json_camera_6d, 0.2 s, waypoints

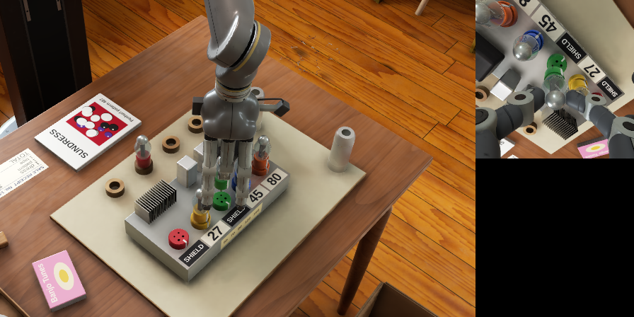R -27 1 1236, -10 65 76, 3 76 -65, 21, tips 0 -23 175, 30 94 176, 0 22 177, -30 98 175. Camera 1131, 7 -65 -75
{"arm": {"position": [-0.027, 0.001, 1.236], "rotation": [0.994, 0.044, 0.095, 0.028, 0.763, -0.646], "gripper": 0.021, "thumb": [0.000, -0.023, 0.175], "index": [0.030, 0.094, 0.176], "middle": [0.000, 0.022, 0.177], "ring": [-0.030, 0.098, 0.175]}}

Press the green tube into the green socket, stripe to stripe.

{"arm": {"position": [-0.027, 0.015, 1.249], "rotation": [0.995, 0.033, 0.095, 0.037, 0.758, -0.651], "gripper": 0.006, "thumb": [0.000, 0.005, 0.163], "index": [0.030, 0.094, 0.176], "middle": [0.000, -0.019, 0.155], "ring": [-0.030, 0.098, 0.175]}}
